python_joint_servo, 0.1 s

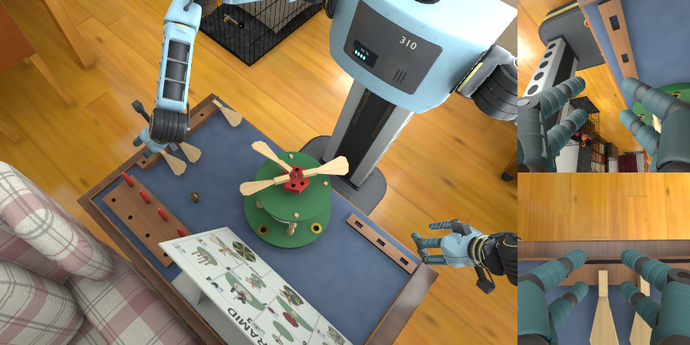R joints 99 36 -122 77 -101 87 43, 549 -348 89, -1 -53 -85, -100 0 1, 31, tips 19 -24 131, 19 24 131, -19 24 131, -19 -24 131. L joints 103 99 -106 123 -68 87 2, 314 323 148, -15 -41 -90, 94 -35 0, 33, tips 19 24 131, 19 -25 131, -19 -25 131, -19 24 131. Torso joints 682. Base. Camera 727 169 884, -34 -28 -90, -68 73 3
right.servo_j([1.731, 0.620, -2.130, 1.346, -1.758, 1.521, 0.743])
right.gripper.move(0.031)
right.move_thumb(0.019, -0.024, 0.131)
right.move_index(0.019, 0.024, 0.131)
right.move_middle(-0.019, 0.024, 0.131)
right.move_ring(-0.019, -0.024, 0.131)
left.servo_j([1.790, 1.727, -1.851, 2.144, -1.184, 1.510, 0.038])
left.gripper.move(0.033)
left.move_thumb(0.019, 0.024, 0.131)
left.move_index(0.019, -0.025, 0.131)
left.move_middle(-0.019, -0.025, 0.131)
left.move_ring(-0.019, 0.024, 0.131)
torso.move(0.682)
base.move(0.000, 0.000, 0.000)

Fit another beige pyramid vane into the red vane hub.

right.servo_j([1.712, 0.619, -2.141, 1.338, -1.775, 1.496, 0.745])
right.move_ring(-0.019, -0.025, 0.131)
left.servo_j([1.790, 1.727, -1.852, 2.144, -1.184, 1.510, 0.037])
left.gripper.move(0.034)
left.move_index(0.019, -0.026, 0.131)
left.move_ring(-0.019, 0.025, 0.131)
